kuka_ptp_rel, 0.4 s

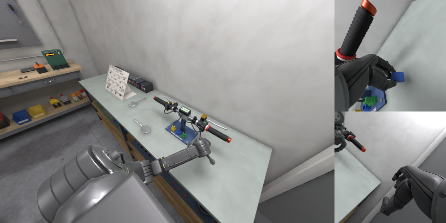R joints 5 75 -62 135 -57 -50 110, 390 -212 159, 62 17 -77, 74 19 64, 31, tips 12 9 91, 13 69 91, 5 36 62, -8 34 55, -18 32 50. L joints 15 14 -27 95 -9 -69 26, 551 162 56, 9 20 -98, -100 2 -9, 12, tips 9 -26 104, 21 -52 107, 6 -49 105, -9 -35 47, -18 -35 43. Torso joints 871. Base. Head 43 40. Camera 114 57 691, 56 53 -64, 69 -73 0

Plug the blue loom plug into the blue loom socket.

R: GRIP(31.4)
L: GRIP(0.0)
L: SET_thumb({thumb_x -0.2, thumb_y 1.7, thumb_z 2.0})
L: SET_middle({middle_x -0.4, middle_y -1.1, middle_z 1.1})
